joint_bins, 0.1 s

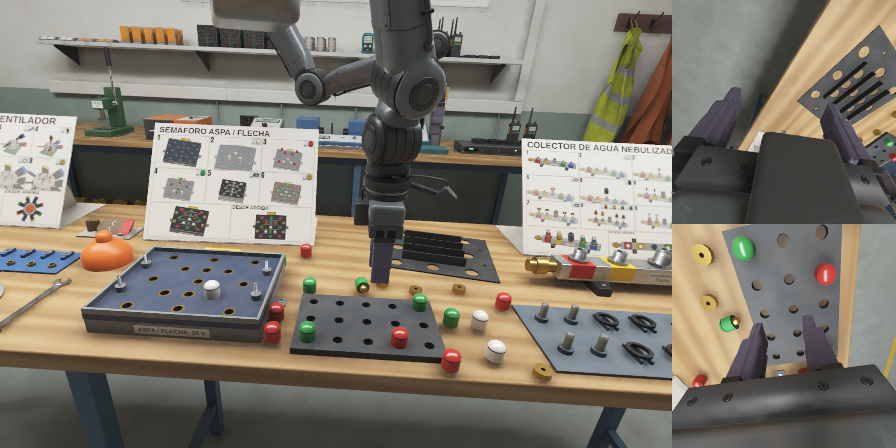R joints 19 96 -89 114 -21 -17 -63, 134 -505 110, 0 0 -100, -34 -94 0, 41. L joints 24 -11 -39 89 16 -115 25, 460 -51 271, 0 0 -100, 0 -100 0, 94. Torso joints 689. Base. Camera -104 -979 399, 30 88 -38, 95 -30 4

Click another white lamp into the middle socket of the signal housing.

134 123 137 118 114 134 129 112 128 128 128 128 128 128 128 255 128 128 128 128
